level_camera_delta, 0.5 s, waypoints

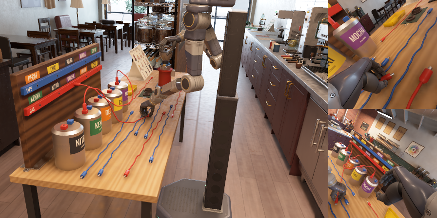R 23 338 1844, -41 88 -24, -84 -47 -28, 26, tips 15 26 124, 21 67 125, 4 68 125, -12 68 121, -28 70 109. L -68 716 1662, 3 99 16, 79 8 -61, 10, tips 16 -35 124, 21 -61 126, 4 -60 125, -12 -58 122, -28 -56 109. Base. Camera 734, 2 37 93, 100 -4 0

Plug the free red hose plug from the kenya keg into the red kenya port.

R500500500500500500501t500500500i500500500m500500500r500500500l500500500 L501487497499500499490t503472488i499518493m501507497r500504499l500499500 B500500500
